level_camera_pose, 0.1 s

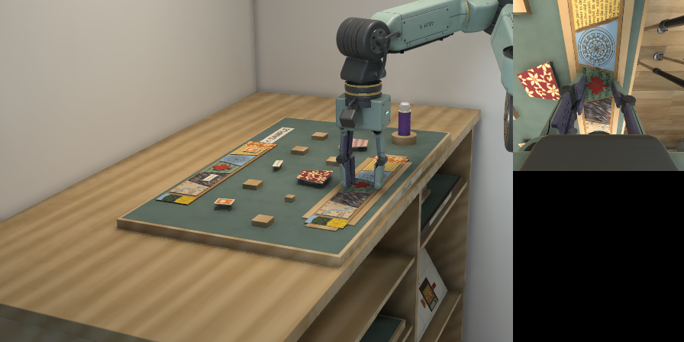R 173 485 1353, 1 100 0, 89 -1 -46, 44. Camera 527, -1 33 94, 100 4 0
R543621588501600500589499454044

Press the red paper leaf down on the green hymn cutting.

R543621588501600500589500454044
